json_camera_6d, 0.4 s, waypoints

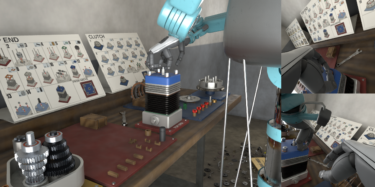R 135 -132 1097, -13 95 -27, -98 -16 -9, 21, tips 15 29 125, 21 65 125, 4 65 125. L 70 -79 989, 1 97 24, 97 -7 23, 3, tips 18 -33 107, 18 -59 108, 6 -43 74. Base. Camera 340, -1 -97 -23
{"right": {"position": [0.135, -0.132, 1.097], "rotation": [0.130, -0.258, -0.957, -0.983, -0.156, -0.091], "gripper": 0.021, "thumb": [0.015, 0.029, 0.125], "index": [0.021, 0.065, 0.125], "middle": [0.004, 0.065, 0.125]}, "left": {"position": [0.070, -0.079, 0.989], "rotation": [-0.235, -0.229, 0.945, 0.972, -0.067, 0.225], "gripper": 0.003, "thumb": [0.018, -0.033, 0.107], "index": [0.018, -0.059, 0.108], "middle": [0.006, -0.043, 0.074]}, "base": [0.000, 0.000, 0.000]}

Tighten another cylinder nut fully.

{"right": {"position": [0.135, -0.132, 1.097], "rotation": [0.130, -0.257, -0.958, -0.983, -0.156, -0.092], "gripper": 0.021, "thumb": [0.016, 0.029, 0.124], "index": [0.021, 0.065, 0.125], "middle": [0.004, 0.065, 0.125]}, "left": {"position": [0.069, -0.078, 0.989], "rotation": [-0.136, -0.235, 0.962, 0.991, -0.045, 0.129], "gripper": 0.000, "thumb": [0.020, -0.048, 0.098], "index": [0.021, -0.043, 0.099], "middle": [0.007, -0.043, 0.071]}, "base": [0.000, 0.000, 0.000]}
